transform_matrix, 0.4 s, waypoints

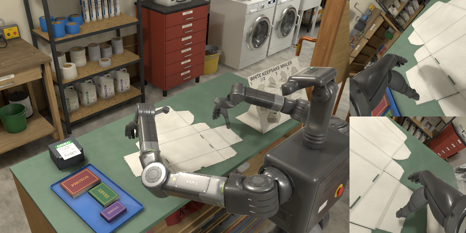R 574 -264 926, -11 3 -99, 97 -24 -11, 96, tips 15 -14 122, 21 104 125, 4 105 125, -13 107 122, -28 103 103. L 655 175 973, -10 2 -100, -97 20 10, 96, tips 15 12 123, 21 -106 124, 4 -106 125, -13 -107 122, -28 -104 102. Base. Camera -311 858 1869, 62 -56 -54, -67 -75 1
right matrix: 0.239 0.965 -0.106 0.574 0.971 -0.238 0.028 -0.264 0.002 -0.109 -0.994 0.926; gripper: 0.096; thumb: 0.015 -0.014 0.122; index: 0.021 0.104 0.125; middle: 0.004 0.105 0.125; ring: -0.013 0.107 0.122; little: -0.028 0.103 0.103
left matrix: -0.205 -0.974 -0.095 0.655 -0.979 0.204 0.019 0.175 0.001 0.097 -0.995 0.973; gripper: 0.096; thumb: 0.015 0.012 0.123; index: 0.021 -0.106 0.124; middle: 0.004 -0.106 0.125; ring: -0.013 -0.107 0.122; little: -0.028 -0.104 0.102
base: 0.000 0.000 0.000

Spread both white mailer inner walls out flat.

right matrix: 0.240 0.965 -0.104 0.579 0.971 -0.238 0.027 -0.266 0.002 -0.108 -0.994 0.905; thumb: 0.015 -0.012 0.123; index: 0.021 0.106 0.125; little: -0.028 0.105 0.102
left matrix: -0.238 -0.966 -0.099 0.687 -0.971 0.237 0.023 0.173 0.001 0.102 -0.995 0.906
